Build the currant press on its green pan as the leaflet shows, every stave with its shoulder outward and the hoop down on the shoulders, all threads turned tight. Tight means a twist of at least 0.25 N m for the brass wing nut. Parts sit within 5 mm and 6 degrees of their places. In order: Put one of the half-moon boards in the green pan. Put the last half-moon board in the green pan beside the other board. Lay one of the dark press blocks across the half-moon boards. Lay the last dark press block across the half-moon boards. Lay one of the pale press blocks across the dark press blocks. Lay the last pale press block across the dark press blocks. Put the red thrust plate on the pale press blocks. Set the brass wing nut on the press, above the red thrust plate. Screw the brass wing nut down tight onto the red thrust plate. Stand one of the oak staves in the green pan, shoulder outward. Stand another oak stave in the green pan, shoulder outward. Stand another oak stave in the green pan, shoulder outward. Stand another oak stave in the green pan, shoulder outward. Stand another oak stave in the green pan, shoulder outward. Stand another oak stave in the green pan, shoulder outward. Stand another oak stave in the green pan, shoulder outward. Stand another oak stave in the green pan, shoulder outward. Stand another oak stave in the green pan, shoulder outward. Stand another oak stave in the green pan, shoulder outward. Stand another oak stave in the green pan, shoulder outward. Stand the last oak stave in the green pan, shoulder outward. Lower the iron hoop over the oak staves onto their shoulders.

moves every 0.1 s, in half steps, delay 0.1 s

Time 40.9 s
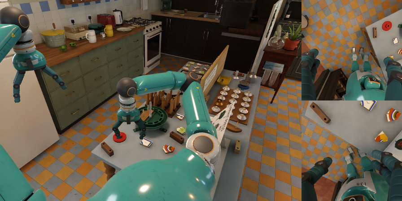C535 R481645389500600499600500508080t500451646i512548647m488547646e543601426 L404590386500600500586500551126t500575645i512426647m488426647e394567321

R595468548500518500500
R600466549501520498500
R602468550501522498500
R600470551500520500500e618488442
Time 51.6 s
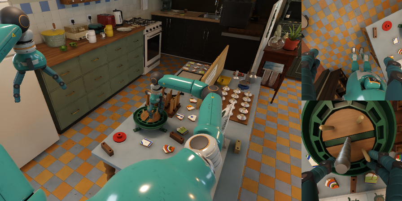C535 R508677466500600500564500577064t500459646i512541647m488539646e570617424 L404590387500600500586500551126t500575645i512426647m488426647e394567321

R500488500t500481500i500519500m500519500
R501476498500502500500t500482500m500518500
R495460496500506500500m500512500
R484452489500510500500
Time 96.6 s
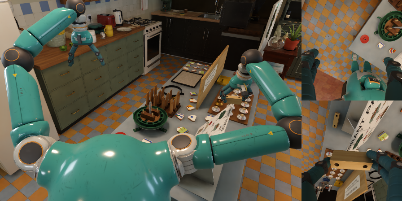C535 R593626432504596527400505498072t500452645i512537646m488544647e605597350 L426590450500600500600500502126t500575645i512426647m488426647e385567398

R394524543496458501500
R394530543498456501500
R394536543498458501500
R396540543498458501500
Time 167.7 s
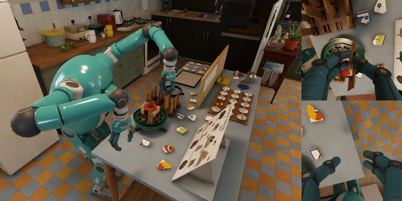C535 R471658389500600500430500429046t500468645i512531647m488531647e403602358 L523647476497600503569504428000t500507645i512490646m488490646e499578547

L435508409501532502500e485504421
L441518429502526501500e486506440
L454524449500518500500e492510454
L476528474499510502500e498510479
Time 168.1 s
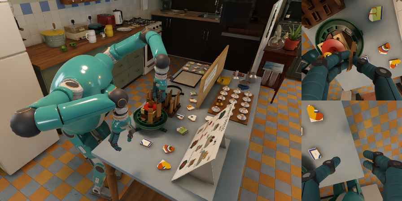C535 R471657389500600500430500429046t500468645i512531647m488531647e403602358 L509650457497600506550506414000t500507645i512490646m488490646e496580526

L494528492
L500518500
hold
hold
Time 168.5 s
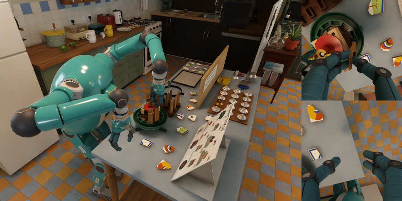C535 R471658389500600500430500429046t500468645i512531647m488531647e403602358 L508654456496600505549507413000t500507645i512490646m488490646e496582525

hold
L504508501498498499500
L504516499498496499500
L504518501
L500516500
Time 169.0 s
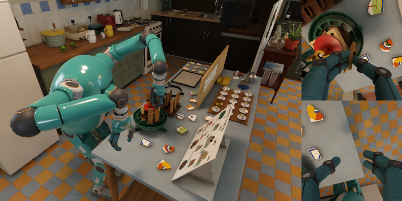C535 R471658389500600500430500429046t500468645i512531647m488531647e403602358 L509656456496600504550506414000t500507645i512490646m488490646e497583525

L500516500
L500518500
L500520500
L500518500
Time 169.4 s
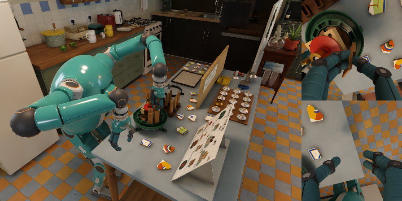C535 R471658389500600500430500429046t500468645i512531647m488531647e403602358 L509660456496600504550506414000t500507645i512490646m488490646e498584525

L500510500
L500504500
hold
hold
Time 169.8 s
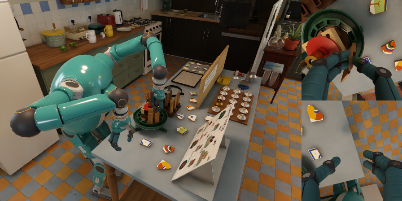C535 R471658389500600500430500429046t500468645i512531647m488531647e403602358 L509662456496600504550506414002t500509645i512490647m488490647e498585525

L500500500t500488495i500510496m500510496
Lt500501500i500501500m500501500
Lt500501500i500499500m500499500
Lt500502500i500497500m500497500
Lt500503500i500496500m500496500
L500498500t500508500i500493500m500493500
L500490500t500508500i500495500
L500476500m500497500
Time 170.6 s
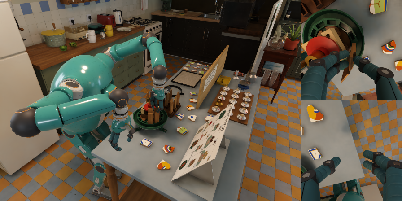C535 R471658389500600500430500429046t500468645i512531647m488531647e403602358 L509662456496600505550506414010t500513645i512486647m488486647e498585525

L500456500
L503440505500498500500
L514444523500492500500
L529458546498484499500
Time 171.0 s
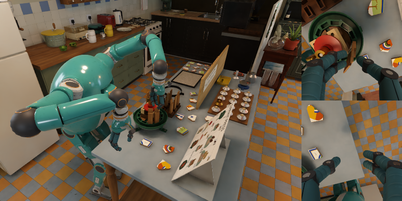C535 R471658389500600500430500429046t500468645i512531647m488531647e403602358 L509651457496600504551506414019t500518645i512482647m488482647e497580528

L544474571499474498500
L554488588499468498500e505482576
L559508594499466498500
L559524594499466498500
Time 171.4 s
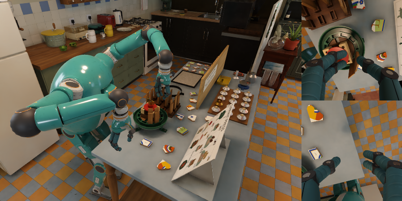C535 R471658389500600500430500429046t500468645i512531647m488531647e403602358 L518647470497600503565504424019t500518645i512482647m488482647e498577539

L557544591499468498500
L553554584499472498500
L543562568499476498500
L531566551499482498500
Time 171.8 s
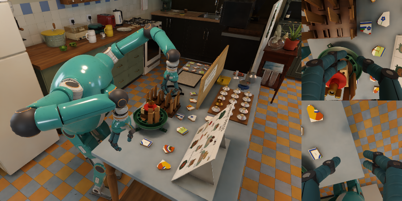C535 R471658389500600500430500429046t500468645i512531647m488531647e403602358 L531657491498600500583501444019t500518645i512482647m488482647e501582558

L517572528501490498500e511524512
L506570508e512522495
L501552498500500500500e509516492
L498534499e508514494
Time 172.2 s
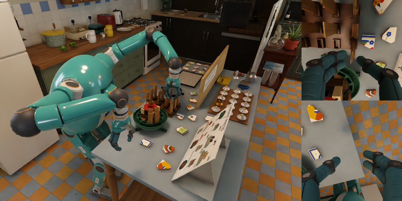C535 R471658389500600500430500429046t500468645i512531647m488531647e403602358 L535672496499600500586501450019t500518645i512482647m488482647e503587559

L498516499
hold
hold
hold
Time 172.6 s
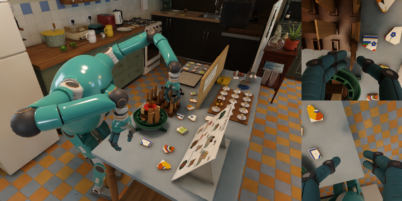C535 R471657389500600500430500429046t500468645i512531647m488531647e403602358 L534675496499600500586501449019t500518645i512482647m488482647e504588559

L500500500500498500500t500496500i500504500m500504500
L500498500t500495500i500505500m500505500
Lt500495500i500505500m500505500
Lt500495500i500505500m500505500
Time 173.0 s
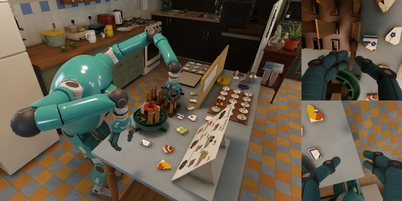C535 R471658389500600500430500429046t500468645i512531647m488531647e403602358 L534674496499600500587501450012t500515645i512486647m488486647e504588559

Lt500495500i500505500m500505500
L500498500t500495500i500505500m500505500
L500488500t500495500i500506500m500505500
L501474498t500495498i500504498m500504498
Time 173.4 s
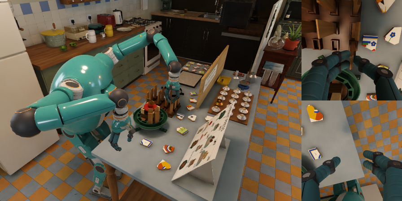C535 R471658389500600500430500429046t500468645i512531647m488531647e403602358 L534674496499600500587501450003t500511646i512490647m488490647e504588559

L499452498t500486493i500511495m500511495
L495434490t500478487i500517491m500517491
L482426468t500476485i500519490m500519490
L468428443501500502500t500476486i500520490m500520490
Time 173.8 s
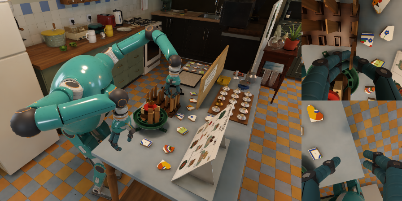C535 R471657389500600500430500429046t500468645i512531647m488531647e403602358 L534663495499600500587500450000t500508645i512491647m488491646e502584559

L457434423
L449442410503500505500e484472427
L444464405503502505500e485482415
L446488406503502505500e489498414
